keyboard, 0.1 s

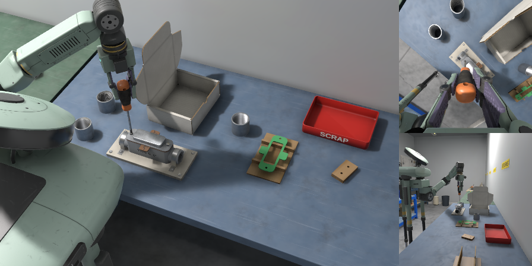R -252 1010 1126, 0 100 0, 94 0 35, 31. Base. Camera 1249, -3 72 69, 100 5 0

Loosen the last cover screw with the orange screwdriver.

> a1 s1 e12 x31
